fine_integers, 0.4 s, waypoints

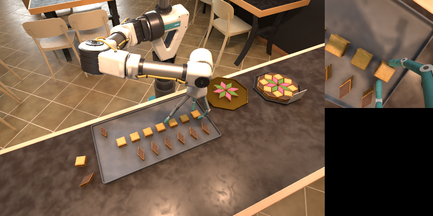R 519 -107 28, 0 0 -100, 6 100 0, 120, tips 0 -138 177, 27 15 200, -27 16 200. Base. Camera 950 -452 721, -59 26 -77, 44 90 -4
51919,-10676,2815,-879,-31389,15,12047,0,-13779,17728,2710,1527,19988,-2678,1562,19986,0,0,0

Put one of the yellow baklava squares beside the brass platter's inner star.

51760,-10679,2521,-879,-31403,-1,11807,0,-13697,17769,2510,1427,20088,-2578,1462,20086,-8,15,2
